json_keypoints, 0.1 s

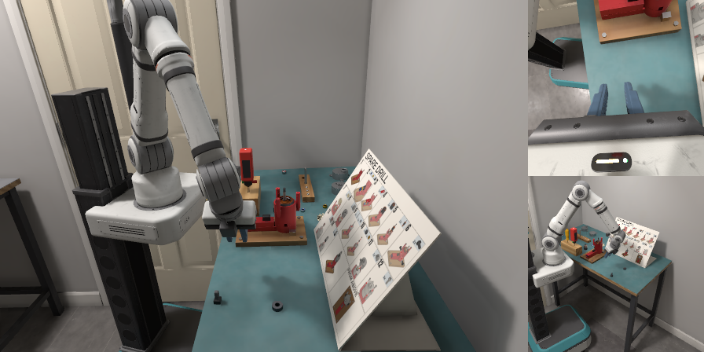R 397 -183 125, -9 46 -89, 98 19 0, 26. Camera 667 -790 564, -28 88 -39, 96 28 -5
{"arm": {"points": [407.4, -238.0, 231.7, 374.6, -187.8, 125.3, 419.6, -179.0, 125.4]}}

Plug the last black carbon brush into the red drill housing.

{"arm": {"points": [400.6, -312.2, 198.0, 364.9, -245.2, 102.2, 410.1, -237.2, 102.0]}}
